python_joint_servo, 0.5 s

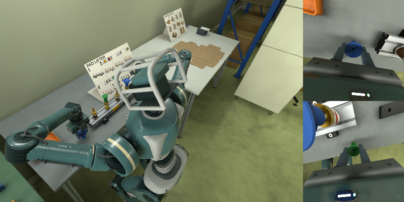R joints -45 110 45 132 -81 80 -124, 328 -285 899, 0 0 -100, -3 -100 0, 32. L joints 120 41 -126 119 -77 67 -112, 387 166 874, 0 0 -100, -1 -100 0, 47. Torso joints 310. Base. Camera -217 431 1734, 37 -60 -71, -81 -58 7
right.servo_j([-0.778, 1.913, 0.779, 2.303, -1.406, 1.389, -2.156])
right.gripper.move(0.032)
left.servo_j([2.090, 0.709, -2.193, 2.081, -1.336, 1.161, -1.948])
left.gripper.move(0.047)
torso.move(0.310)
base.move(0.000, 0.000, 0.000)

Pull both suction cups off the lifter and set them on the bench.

right.servo_j([-0.852, 1.912, 0.713, 2.310, -1.514, 1.297, -2.162])
right.gripper.move(0.000)
left.servo_j([2.057, 0.701, -2.206, 2.078, -1.373, 1.137, -1.931])
left.gripper.move(0.037)
